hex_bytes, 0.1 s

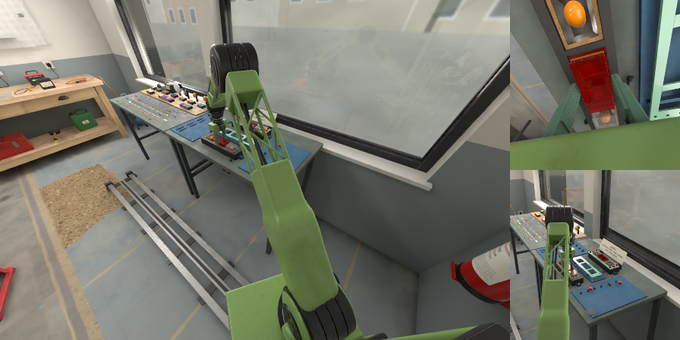R -220 601 940, 0 100 -1, 62 0 79, 54. Base. Head -16 42. Camera 1474, 0 67 74, 100 0 0

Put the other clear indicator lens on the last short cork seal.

7FF8007D38008008007C0800800800800800
